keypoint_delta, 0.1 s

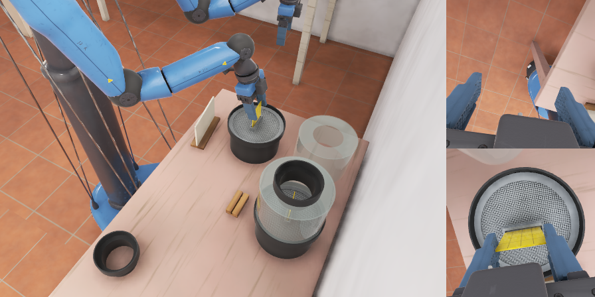R 104 749 774, 27 96 -5, -49 9 -86, 57. L 216 690 1097, 0 100 0, -33 0 -94, 94. Base. Camera 1728, 0 77 63, 100 0 0

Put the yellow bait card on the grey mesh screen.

R500501501492503486505498507 L500500500 B500500500
